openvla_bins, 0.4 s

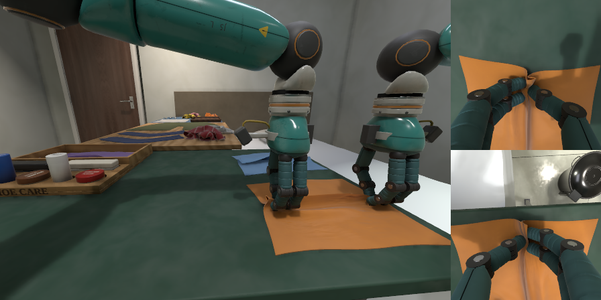R 281 85 321, 0 97 25, 8 25 -97, 0, tips 0 -8 145, 12 8 146, -12 7 146. L 96 88 301, 0 97 25, -9 -25 96, 2, tips 0 11 146, 12 -8 146, -12 -8 146. Base. Head 0 15. Camera 984, 0 -97 -26

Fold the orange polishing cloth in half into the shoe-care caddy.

129 121 126 129 128 128 0 128 128 128 128 128 128 128 128 128 127 122 127 128 128 128 0 128 128 128 128 128 128 128 128 128 128 128 128 128 128
